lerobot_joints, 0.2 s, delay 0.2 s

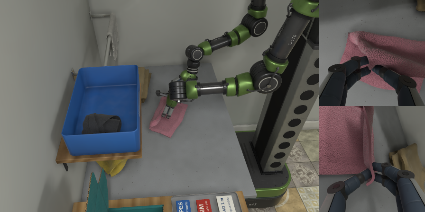R joints -19 -9 91 17 -70 19, 487 -55 67, 72 20 -67, 69 -28 66, 0, tips 0 -6 141, 12 7 144, -12 6 144. L joints -5 5 79 43 -80 66, 531 102 68, 29 -8 -95, -28 -96 0, 0, tips 0 6 142, 12 -10 145, -12 -8 145. Torso joints 722. Base. Camera 574 1041 1001, -1 -73 -68, -100 4 -3
{"right_j1.pos": -18.9, "right_j2.pos": -9.1, "right_j3.pos": 91.2, "right_j4.pos": 17.4, "right_j5.pos": -70.5, "right_j6.pos": 18.6, "right_grip.pos": 0, "right_thumb_x.pos": 0.0, "right_thumb_y.pos": -6.2, "right_thumb_z.pos": 141.4, "right_index_x.pos": 11.5, "right_index_y.pos": 6.8, "right_index_z.pos": 143.7, "right_middle_x.pos": -11.5, "right_middle_y.pos": 6.0, "right_middle_z.pos": 143.9, "left_j1.pos": -4.5, "left_j2.pos": 4.9, "left_j3.pos": 79.3, "left_j4.pos": 43.4, "left_j5.pos": -80.2, "left_j6.pos": 65.8, "left_grip.pos": 0, "left_thumb_x.pos": 0.0, "left_thumb_y.pos": 6.5, "left_thumb_z.pos": 141.8, "left_index_x.pos": 11.5, "left_index_y.pos": -10.2, "left_index_z.pos": 145.5, "left_middle_x.pos": -11.5, "left_middle_y.pos": -8.3, "left_middle_z.pos": 144.8, "t1.pos": 721.8, "forward.pos": 0.0, "left.pos": 0.0, "turn_left.pos": 0.0}

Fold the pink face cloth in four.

{"right_j1.pos": -24.9, "right_j2.pos": -14.8, "right_j3.pos": 92.2, "right_j4.pos": 15.8, "right_j5.pos": -61.8, "right_j6.pos": 22.2, "right_grip.pos": 0, "right_thumb_x.pos": 0.0, "right_thumb_y.pos": 8.5, "right_thumb_z.pos": 133.4, "right_index_x.pos": 11.5, "right_index_y.pos": -3.4, "right_index_z.pos": 139.1, "right_middle_x.pos": -11.5, "right_middle_y.pos": -5.8, "right_middle_z.pos": 138.0, "left_j1.pos": -3.7, "left_j2.pos": 1.1, "left_j3.pos": 81.7, "left_j4.pos": 42.1, "left_j5.pos": -83.3, "left_j6.pos": 67.9, "left_grip.pos": 0, "left_thumb_x.pos": 0.0, "left_thumb_y.pos": -9.4, "left_thumb_z.pos": 133.5, "left_index_x.pos": 11.5, "left_index_y.pos": 4.4, "left_index_z.pos": 138.9, "left_middle_x.pos": -11.5, "left_middle_y.pos": 5.6, "left_middle_z.pos": 138.5, "t1.pos": 721.8, "forward.pos": 0.0, "left.pos": 0.0, "turn_left.pos": 0.0}
